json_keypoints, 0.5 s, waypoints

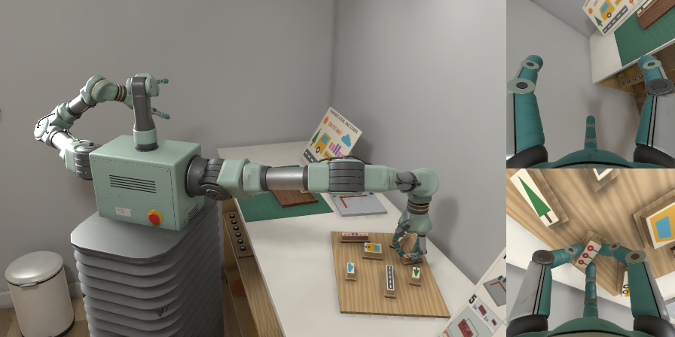R 207 -761 33, 0 0 -100, 83 55 0, 29, tips 0 -22 147, 20 12 147, -19 11 146. L 438 189 365, 77 -52 -37, -64 -64 -43, 142, tips 0 82 147, 71 -41 147, -71 -41 147. Base. Camera -1076 -716 846, 86 31 -40, 33 -94 -1
{"right": {"points": [207.0, -761.5, 153.1, 186.2, -774.7, 33.1, 227.3, -747.6, 33.1], "thumb": [0.0, -22.5, 146.9], "index": [19.5, 11.6, 146.7], "middle": [-19.5, 11.4, 146.5]}, "left": {"points": [345.6, 251.4, 409.6, 386.4, 137.3, 330.3, 489.7, 241.4, 399.4], "thumb": [0.0, 82.0, 146.6], "index": [71.1, -41.0, 146.5], "middle": [-71.1, -41.1, 146.5]}, "base": [0.0, 0.0, 0.000]}

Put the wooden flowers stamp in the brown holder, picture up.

{"right": {"points": [206.5, -761.3, 172.7, 194.3, -769.4, 52.7, 219.5, -752.8, 52.8], "thumb": [0.0, -17.9, 145.8], "index": [16.1, 9.1, 145.5], "middle": [-15.6, 9.4, 145.4]}, "left": {"points": [345.2, 252.0, 409.5, 386.1, 137.8, 330.4, 489.3, 242.0, 399.4]}, "base": [0.1, 0.0, 0.001]}
